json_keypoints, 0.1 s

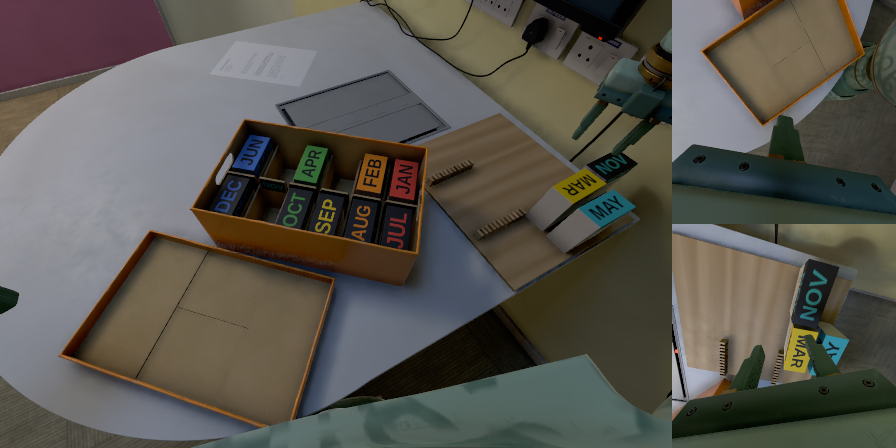R 478 -561 172, 0 1 -100, -74 -67 -1, 56. L 338 325 224, -8 -24 -97, -95 -27 14, 0. Base. Head -11 57. Camera 161 -14 544, 53 -11 -84, -20 -98 0
{"right": {"points": [477.6, -561.6, 291.8, 506.5, -535.4, 172.1, 449.7, -586.4, 171.5]}, "left": {"points": [347.6, 354.3, 340.4, 328.9, 322.3, 225.8, 347.9, 327.7, 222.9]}, "base": [0.0, 0.0, 0.000], "head": [-0.199, 1.001]}

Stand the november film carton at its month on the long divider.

{"right": {"points": [475.9, -577.4, 291.3, 508.4, -557.2, 171.3, 443.9, -598.1, 171.3]}, "left": {"points": [347.7, 354.4, 340.3, 329.0, 322.4, 225.7, 348.0, 327.8, 222.8]}}
